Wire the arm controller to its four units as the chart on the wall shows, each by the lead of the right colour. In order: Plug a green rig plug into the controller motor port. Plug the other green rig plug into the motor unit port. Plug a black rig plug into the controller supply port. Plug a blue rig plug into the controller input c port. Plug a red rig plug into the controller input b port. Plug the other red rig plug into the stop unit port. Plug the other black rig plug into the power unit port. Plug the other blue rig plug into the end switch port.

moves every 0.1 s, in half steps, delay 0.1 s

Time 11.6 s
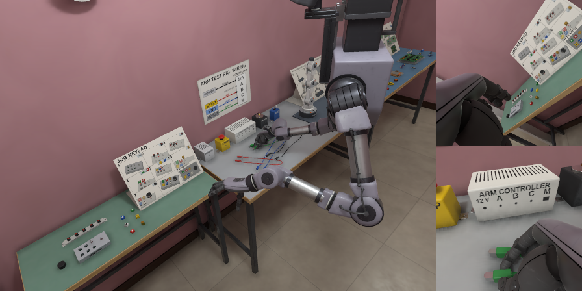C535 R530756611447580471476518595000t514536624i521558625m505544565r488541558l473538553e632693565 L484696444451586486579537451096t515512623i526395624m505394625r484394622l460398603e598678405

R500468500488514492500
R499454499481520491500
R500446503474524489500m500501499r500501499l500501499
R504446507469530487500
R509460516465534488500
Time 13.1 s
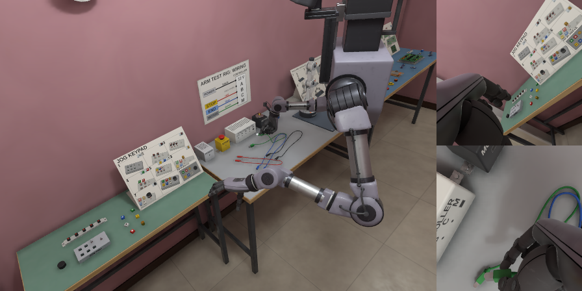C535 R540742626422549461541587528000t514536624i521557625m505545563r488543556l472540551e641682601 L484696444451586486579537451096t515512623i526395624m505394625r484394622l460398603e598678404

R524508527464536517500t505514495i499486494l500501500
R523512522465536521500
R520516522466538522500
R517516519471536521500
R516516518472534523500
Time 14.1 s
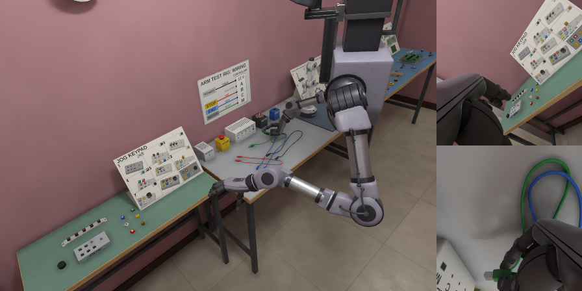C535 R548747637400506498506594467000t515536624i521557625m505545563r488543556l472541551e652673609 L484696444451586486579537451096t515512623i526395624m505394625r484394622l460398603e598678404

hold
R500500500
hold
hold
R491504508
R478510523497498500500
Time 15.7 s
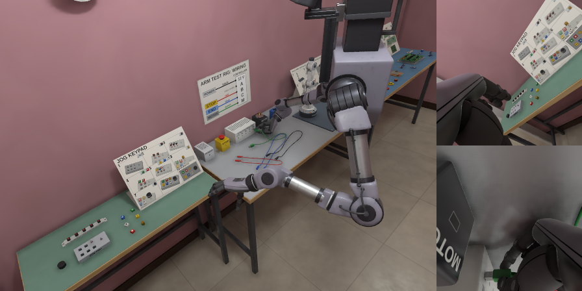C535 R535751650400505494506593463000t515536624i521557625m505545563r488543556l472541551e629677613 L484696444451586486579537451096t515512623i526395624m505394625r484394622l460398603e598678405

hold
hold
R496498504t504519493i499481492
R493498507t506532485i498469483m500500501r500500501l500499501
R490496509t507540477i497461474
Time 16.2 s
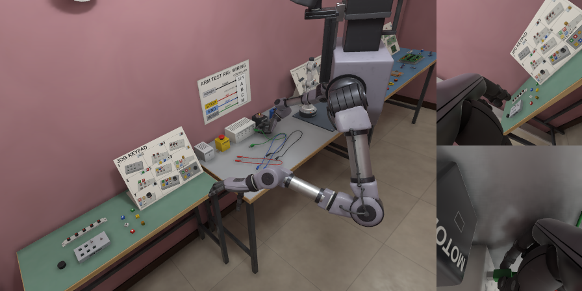C535 R535751651400505494507593463000t514537624i521557625m505545563r488543556l472540551e628677613 L484696444451586486579536450096t515512623i526395624m505394625r484394622l460398603e598678405

R488494511t508540477i497461473
R488494511i497460472m500500499l500500499
R487492509r500500499
Rt511535479i497457470
Rt512533481
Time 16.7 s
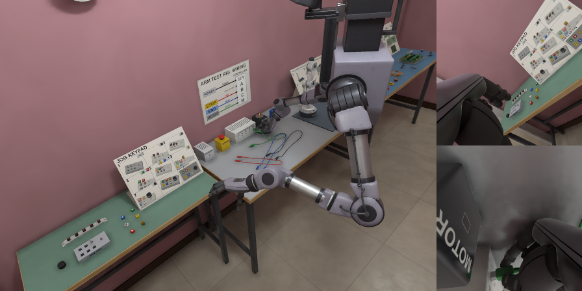C535 R535751652400506494507593463000t512542622i522560625m505545563r488543556l472540551e626676614 L484696443451586486579536450096t515512623i526395624m505394625r484394622l460398603e598678404

hold
hold
R496496501t510530483i497459474
R501500499500500500500t508521490i498470485
Rt502508497i499489496
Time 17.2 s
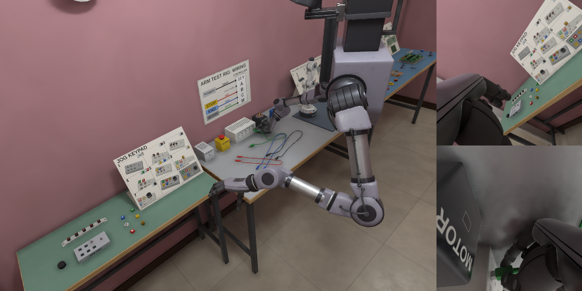C535 R534751652400506494507593463000t513541622i522560625m505545563r488543556l472540551e627676613 L484696444451586486579537451096t515512623i526395624m505394625r484394622l460398603e598678405

Rt500501500i500501500
Rt500501499
Rt500501499i500501500
Rt500500499i500501500
Rt500498500i500502500
Rt500497500i500503500
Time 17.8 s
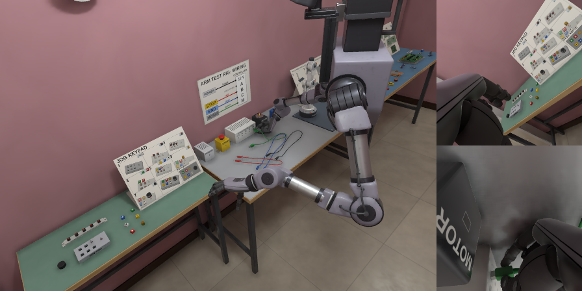C535 R534751652400506494507593463000t512539622i522563626m505545563r488543556l472540551e627676614 L484696444451586486579537451096t515512623i526395624m505394625r484394622l460398603e598678405

hold
Rt501496501i500501500m500499503r500499502l500499502
R501500499t502495501i500499500m500499507r500498506l500499504
R503502494506500495500t502495502i500498500m500499509r500498508l500499504
R505500490510500488500t502496501r500498506l500499505
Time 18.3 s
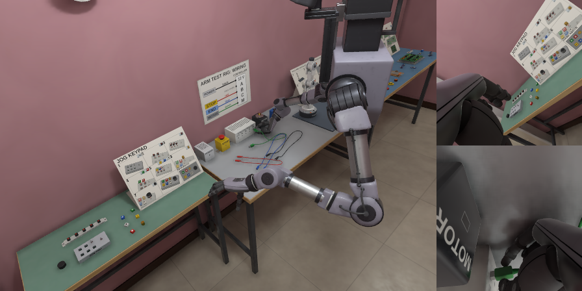C535 R535752651400507494509593464007t514532623i522565626m505543569r489541561l473539554e628677613 L484696444451586486579537451096t515512623i526395624m505394625r484394622l460398603e598678405

R506500483515498484500t501497501m500500505r500499505l500499505
R508498482519498480500
R506498483524498476500m500500502
R503496489525500474500l500500501
R499496493527500476500
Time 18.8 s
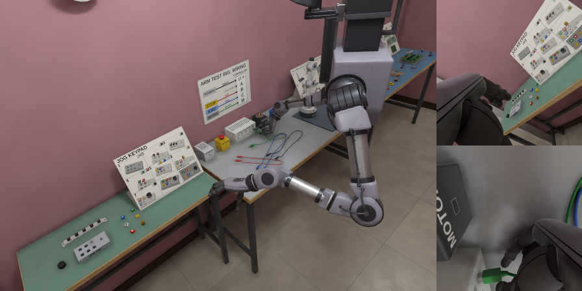C535 R537752648404528496528594482009t515530624i522564626m505543574r489540566l473538559e635680607 L484696444451586486579536451096t515512623i526395624m505394625r484394622l460398603e598678405

R499496496528500474500
R499496496527500473500
R497496497525500474500
R496498498524500476500
R497498497521502478500
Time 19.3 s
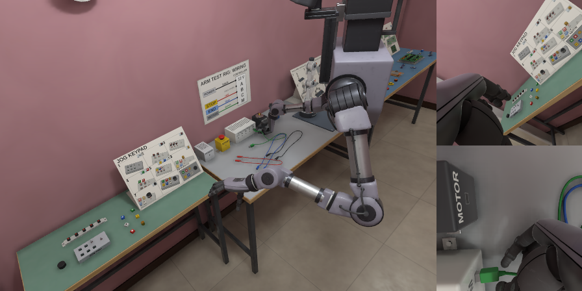C535 R537751647413549505549587505009t515530624i522564626m505543574r489540566l473538559e632685599 L484696444451586486579537451096t515512623i526395624m505394625r484394622l460398603e598678405

R497498497516502482500
R499500499512500489500
R500500500507500493500
hold
hold
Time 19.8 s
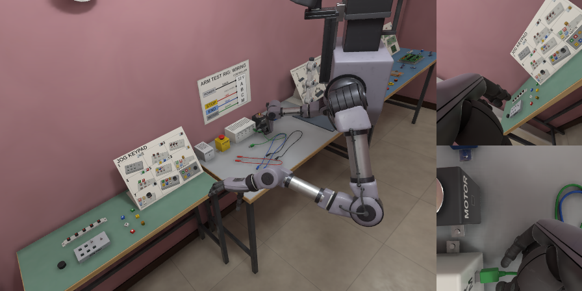C535 R537751647418557510558581512009t515530624i522564626m505543574r489540566l473538559e628687594 L484696444451586486579537451096t515512623i526395624m505394625r484394622l460398603e598678405

Rt501502500i500498500
Rt500505500i499494500
hold
Rt500505500i499494500
Rt500504500i499494500
Rt500504500i499494500
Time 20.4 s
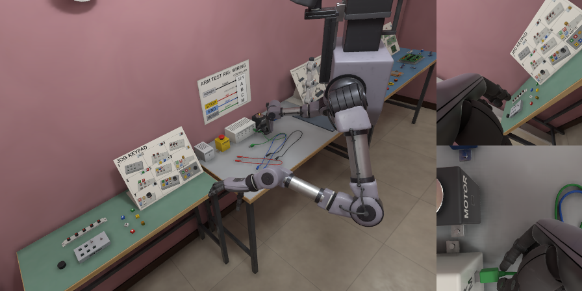C535 R537751647418557510557581512000t515535624i521557626m505543574r489540566l473538559e628687594 L484696444451586486579537451096t515512623i526395624m505394625r484394622l460398603e598678405

Rt500504500i499493499
Rt500505500i500498499
Rt501504499i500493498
Rt502512496i499485495m500500498r500501498l500500498
Rt502519493i498477491m500500497r500500497
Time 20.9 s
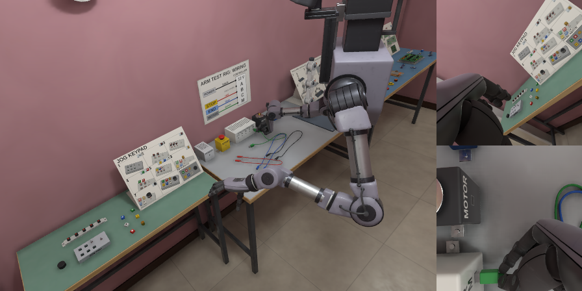C535 R537751647418557510558581512000t515538625i521553626m505543574r489540565l473538559e628687594 L484696444451586486579537451096t515512623i526395624m505394625r484394622l460398603e598678405

Rt502520492i498477490m500500497l500500497
Rt503516495i499484493m500500497r500500497
R496498504t502510497i499493497m500500497r500500497l500500498
R491496508t503511497i500494497m500500497r500501498l500501498
R485492511t503513496i499493497r500501498
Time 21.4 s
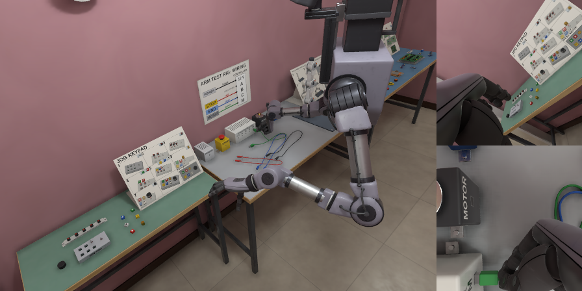C535 R537751647418557510558581512000t513538625i520545624m505543569r489540561l473538555e628687595 L484696443451586486579536450096t515512623i526395624m505394625r484394622l460398603e598678405

R481490515t503514496i499492497
R476488519t503516495i499490496m500501499l500500499
R471484521t504517495i499489495
R468482524t504518494i499486493m500501498r500501499
R465482527t504518494i499485493l500501499
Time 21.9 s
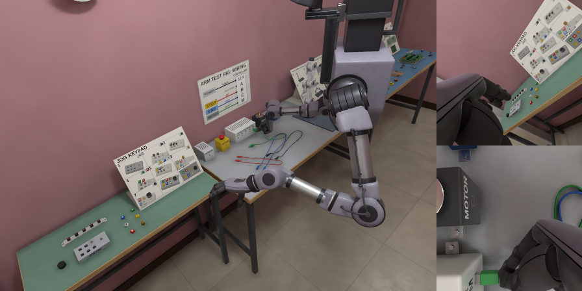C535 R537751647419558510559580511000t513540625i520547624m505544567r488541560l473539554e626687595 L485696443451586486579536450096t515512623i526395624m505394625r484394622l460398603e598678404

R463482528t504519493i498483492m500500498r500501498
R460482531t504520493i498482491l500501498
R462482532t505520492i499481490
Rt505522491i498480489m500500499r500500499
Rm500500498
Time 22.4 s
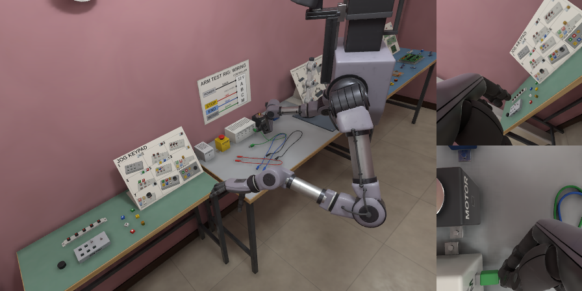C535 R537751647420559509560579510000t512541625i520547625m505544565r488542557l472540552e625687596 L485696442452586485579536450096t515512623i526395624m505394625r484394622l460398603e598678404

Rr500501499l500501499
hold
R456478532m500501499
R453476532r500500499
R453478532
R455482533
hold
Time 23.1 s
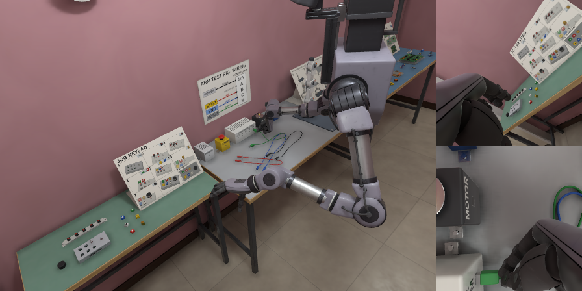C535 R537751647420560509560579510000t512542624i520548625m505545562r488543556l472541551e624687596 L485696442452586485579536450096t515512623i526395624m505394625r484394622l460398603e598678405

R457480533
R457478533
hold
R455478533
R455480533
hold
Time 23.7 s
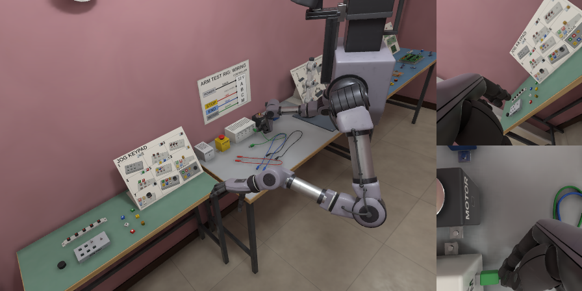C535 R537751647420560509560579510000t512542624i520548625m505545562r488543556l472541551e625687596 L485696442452586485579536450096t515512623i526395624m505394625r484394622l460398603e598678404

hold
R478490515504500504500
R497498500500500500500i498479489
R501502499t505513495i499487494m500499503r500499502l500499502
R500504497t503498498i500504499m500499506r500497506l501497505
Rt503488500i502518502m500498509r500499507l500498505
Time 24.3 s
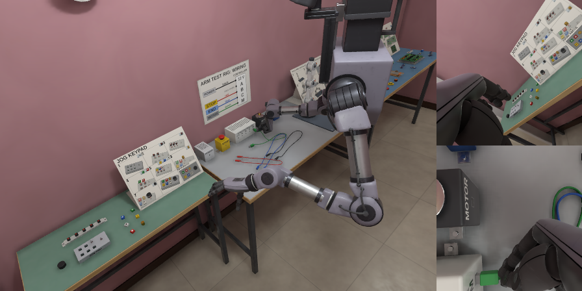C535 R537751647420560509561579510000t512540625i520547624m505544565r488542558l472539553e627687595 L484696444451586486579536451096t515512623i526395624m505394625r484394622l460398603e598678405

Rt503487499i502519501m500500506r500500507l501498506
Rt502488500i502518501m500500506r500499506l500499505
Rt500495500i500505499
Rr500499502l500500501
R503496500i500498500
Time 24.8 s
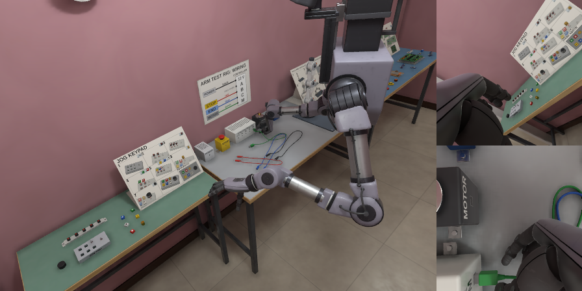C535 R537751647420560509560579510013t515527624i522567625m505544574r489540566l473537560e627687595 L484696444451586486579537451096t515512623i526395624m505394625r484394622l460398603e598678405

R511486503
R521474508500498500500t500502500i500501500
R524470503503492497500t501508499i500495499m500500499r500500498l500500499
R524470494507484493500t500499500i500501500m500499500r500500499l500501500
R519474483512476492500i500501501
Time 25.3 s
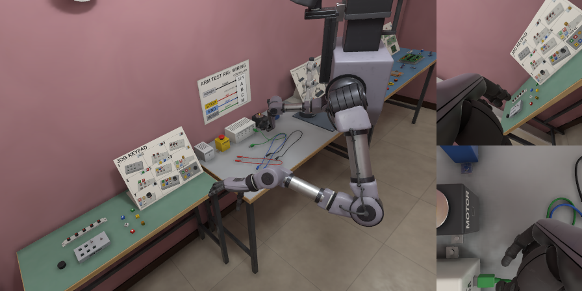C535 R542746647421561507561578514007t515532624i522564625m505544574r489540565l473537559e632685598 L484696444451586486579537451096t515512623i526395624m505394625r484394622l460398603e598678404

R517476477513470491500t499494501i500504501m500500501r500500501l500500501
R515478472516466491500
R515480475517466492500t500498500
R515482475515470492500
R511484479512476495500t500499500i500501500
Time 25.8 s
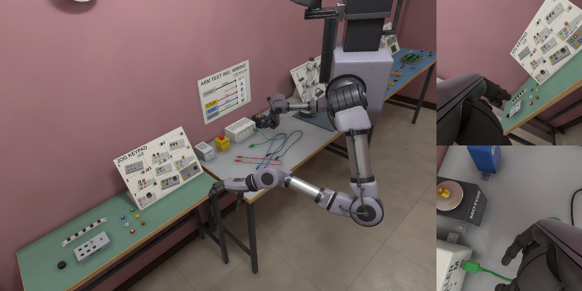C535 R547739640427568493559568543014t515526624i522567626m505544574r489540566l473538560e641685596 L484696444451586486579536451096t515512623i526395624m505394625r484394622l460398603e598678404

R506488486509482498500
R506492489507488499500
R503496494504494499500
hold
hold
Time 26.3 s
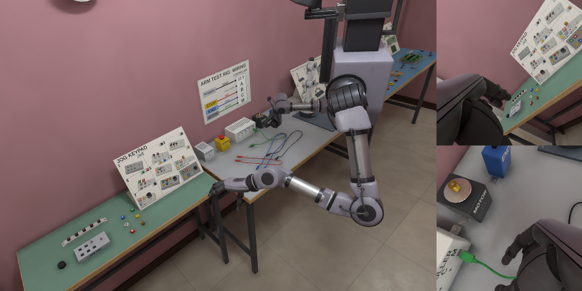C535 R548737637429569490555564553015t515525624i522568626m505544574r489540566l473538560e643685595 L484696444451586486579537451096t515512623i526395624m505394625r484394622l460398603e598678405

hold
R498504504497506503500t500502500i500498500
R492508510493512504500t500501500i500499500
R488514516491518505500t501507499i500494499m500500499r500500499l500500499
R486518521490522507500t500501500i500499500m500500499r500500501
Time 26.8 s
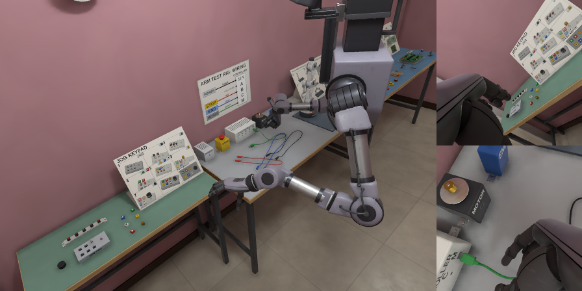C535 R547739640426567493557568546013t515527624i522566625m505544574r489540566l473538560e641685595 L484696444451586486579537451096t515512623i526395624m505394625r484394622l460398603e598678405

R485524525485528508500t500503499i500498499r500500501
R482524527484530512500t500508498i499492498m500500498r500500498l500500499
R480524529485530513500t500499500i500499500m500500501r500500499l500500501
R485522525488528511500t501506499i500494499m500500499r500500498l500500499
R486518518491524508500t500496501i500504501m500500502r500500501l500500501
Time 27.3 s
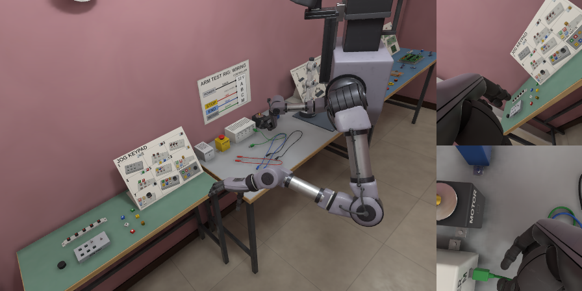C535 R542745646420560503559578523005t515532623i522560624m505544573r489540565l473538559e636685598 L484696444451586486579537451096t515512623i526395624m505394625r484394622l460398603e598678405

R487516512493518507500i500503501m500500501
R486518502496510504500
R485520495497504503500
R486520488499502501500
R486518488
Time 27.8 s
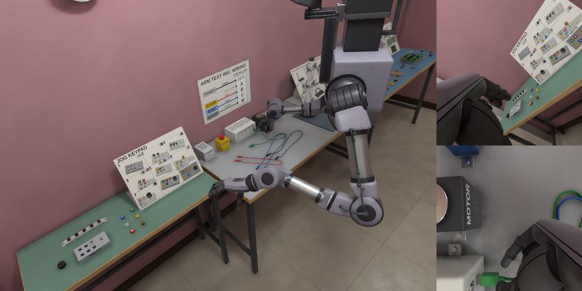C535 R538750648418556509557581512009t515530624i522564625m505544574r489540566l473538560e631686596 L484696444451586486579537451096t515512623i526395624m505394625r484394622l460398603e598678405

hold
R497504497
hold
Rt500503500i500497500
Rt500504500i500495500
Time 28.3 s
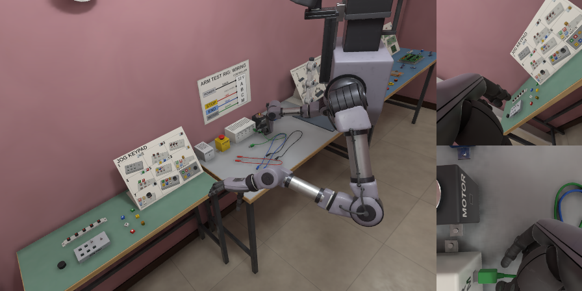C535 R537751646418556510557581512008t515530624i522563626m505544574r489540566l473538560e628687594 L484696444451586486579537451096t515512623i526395624m505394625r484394622l460398603e598678405

hold
Rt500503500i500495500
Rt500503500i500495500
Ri500495500
Rt500503501i500495500
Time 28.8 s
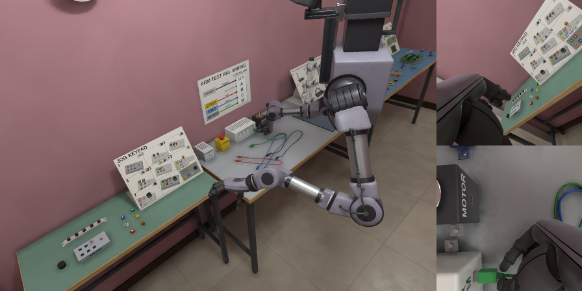C535 R537751646418556510557581512000t515535624i521555626m505544574r489540566l473538560e628687594 L484696444451586486579537451096t515512623i526395624m505394625r484394622l460398603e598678405

Rt500503501i500495500
Rt500504500
Rt500506499i500499499
Rt500506498i499493498
Rt501514495i499485494m500500497r500500498l500500498
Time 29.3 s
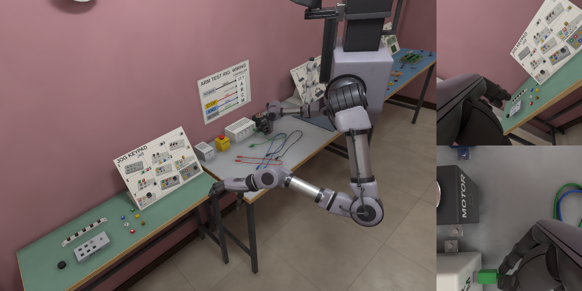C535 R537751646418556510557581512000t515538625i521554626m505544574r489540566l473538560e628687594 L484696444451586486579537451096t515512623i526395624m505394625r484394622l460398603e598678405

Rt502520492i498478490r500500497
Rt503522491i498477489m500500497l500500497
R499498501t503518494i499484493m500500497r500500497
R500494503t502511497i499491496m500500497r500500497l500500498
R498492504t502510497i499492497m500500497l500501498
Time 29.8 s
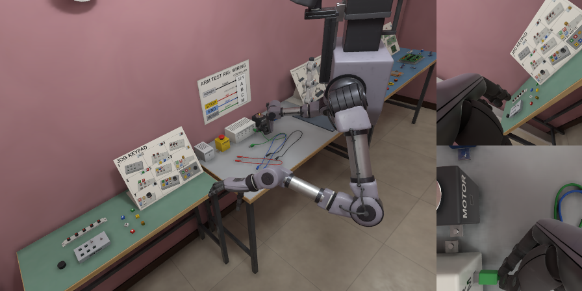C535 R537751647418556510557581512000t513538625i521550625m505544570r489540562l473538557e628687594 L484696444451586486579537451096t515512623i526395624m505394625r484394622l460398603e598678405

R494492505r500501499
R490494507
R488492511t503510497m500500501
R487492512r500500501
R485490513l500500501
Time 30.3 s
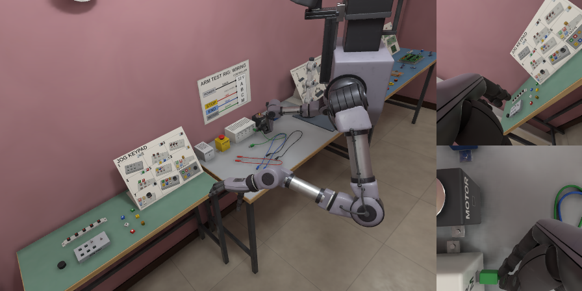C535 R537750647418557509558581511000t513538625i521550625m505544568r488541560l473539555e628687595 L484696443451586486579536450096t515512623i526395624m505394625r484394622l460398603e598678404

R481490515
R479488516
R478488517
hold
hold
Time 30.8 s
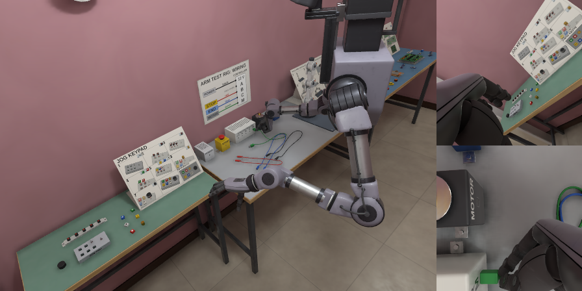C535 R536750649419558509558580511000t513539624i521550626m505544569r489541561l473539556e626687596 L484696443451586486579536450096t515512623i526395624m505394625r484394622l460398603e598678404

hold
R493496504501500501500
R501500499500500500500
R502500496t503505498i500497498m500500501r500500501l500500501
Rt502496499i501507500m500500504r500499503l500499502
Rt502490500i502517502m500500505r500499504l500499503
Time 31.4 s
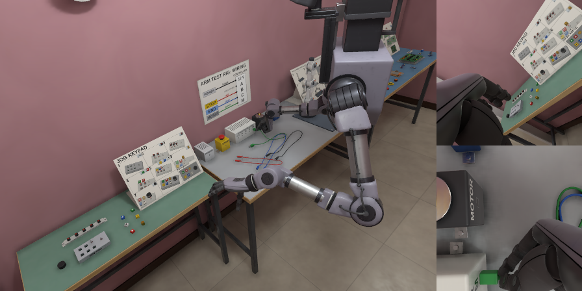C535 R536750648419558509559580511000t513538625i521550625m505544570r489541562l473538556e627687596 L484696444451586486579537451096t515512623i526395624m505394625r484394622l460398603e598678405

Rt502490500i502515500r500499504l500499503
Ri501512499r500500502
R501502501t500497500i500503499
Ri500500499
R501498501i500499500
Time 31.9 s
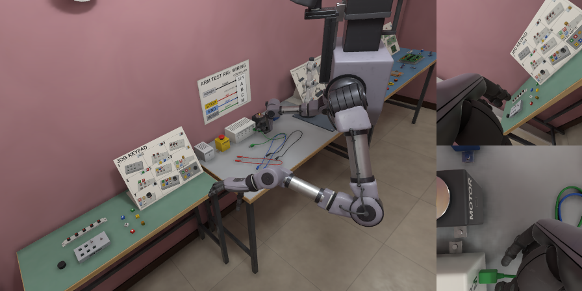C535 R537750648419558509558580511012t515528624i522566625m505544574r489540566l473537560e627687596 L484696444451586486579537451096t515512623i526395624m505394625r484394622l460398603e598678405

R511486503i500499500
R522474507500498500500
R527468503503492497500
R524470494507484493500t500499500i500501500
R519476480510476491500
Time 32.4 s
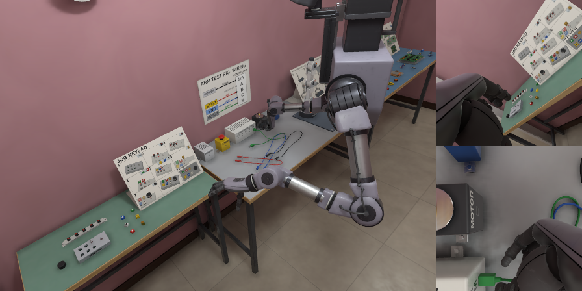C535 R541745649419559507559579515011t515528624i522565625m505544574r489540566l473537560e635684599 L484696444451586486579537451096t515512623i526395624m505394625r484394622l460398603e598678404

R518480473513470488500t500498500i500502500
R518482470516468488500
R517482471516468491500t500498500
R514484474515470492500t500499500
R512486478513476494500i500501500
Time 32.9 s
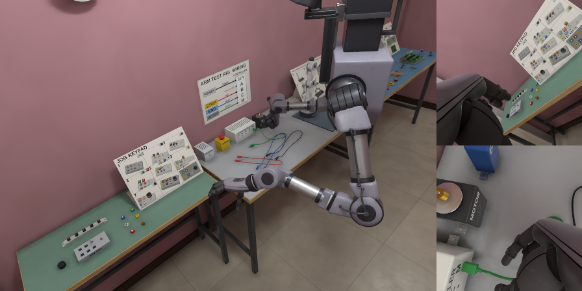C535 R546740642425566495559571539014t515526624i522567625m505544574r489540566l473537560e640684597 L484696444451586486579536451096t515512623i526395624m505394625r484394622l460398603e598678404

R509490483509482495500
R506492489506488497500
hold
hold
hold
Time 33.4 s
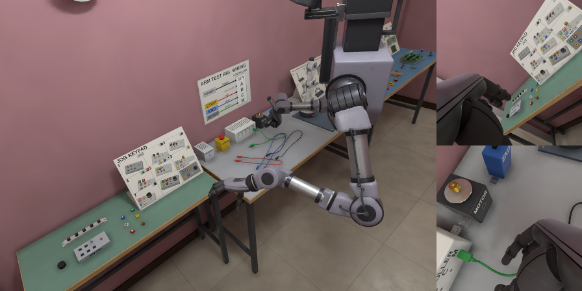C535 R548737638429569490555565553015t515526624i522568625m505544574r489540566l473537560e643684595 L484696444451586486579537451096t515512623i526395624m505394625r484394622l460398603e598678405

R496502496504494499500
R493504493507486496500
R486508488510480496500
R481510488514476495500
R477510483520470495500
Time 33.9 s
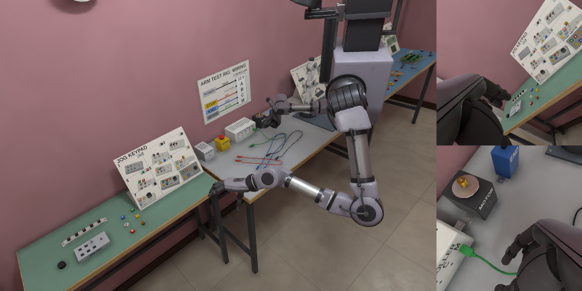C535 R547738636431571486551561560015t515526624i522568625m505544574r489540566l473537560e642686592 L484696444451586486579537451096t515512623i526395624m505394625r484394622l460398603e598678405

R476514479523464495500
R471516477524460497500
R470518476526458498500
R470518476528458501500
R471520475527458503500
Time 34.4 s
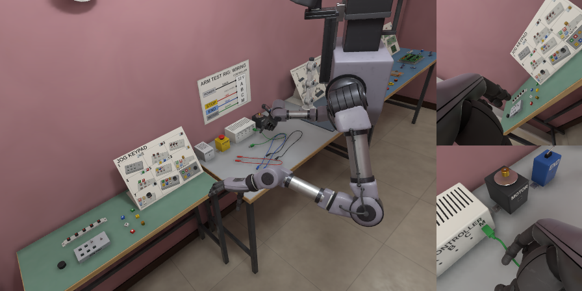C535 R539743630440578480524542587015t515526624i522568625m505544574r489540566l473537560e635691579 L484696444451586486579537451096t515512623i526395624m505394625r484394622l460398603e598678405

R473520476525460504500
R474516480522464507500
R480514483518470508500
R484514485517474506500
R489510488513482505500
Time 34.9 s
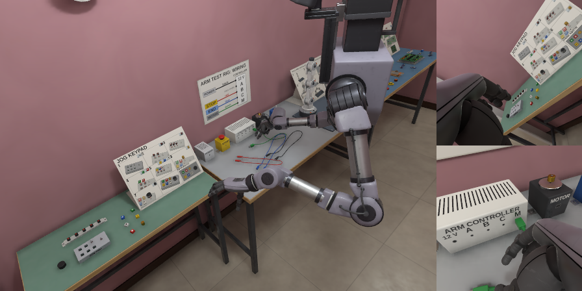C535 R532747624444580477491522597015t515526624i522568625m505544574r489540566l473537560e634692574 L484696444451586486579537451096t515512623i526395624m505394625r484394622l460398603e598678405

R492506491507488505500
hold
R500502500
R500500500500500500500
hold
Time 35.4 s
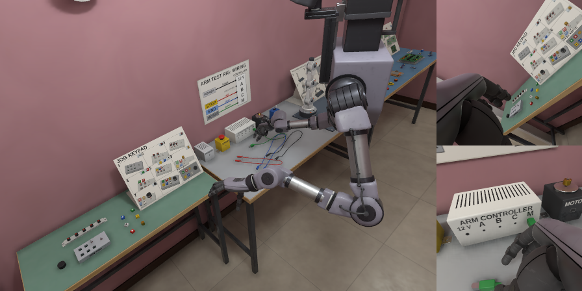C535 R531749623445580476483517597015t515526624i522568625m505544574r489540566l473537560e634692573 L484696444451586486579537451096t515512623i526395624m505394625r484394622l460398603e598678405

R497502500
R487510495500498500500
R478518490500494500500
R471524486500494500500
R472524487500494500500
R482522492
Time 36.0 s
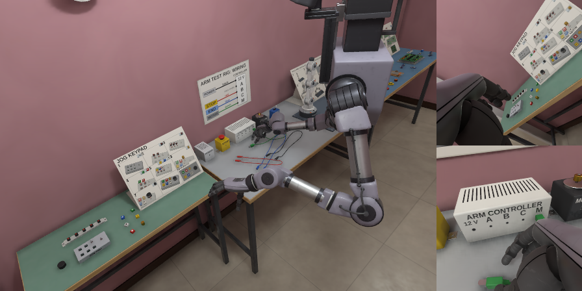C535 R526753620446580474480517596015t515526624i522568625m505544574r489540566l473537560e628693571 L484696444451586486579537451096t515512623i526395624m505394625r484394622l460398603e598678405

R492520497500498500500
R499520499
R500518500
R500510500
hold
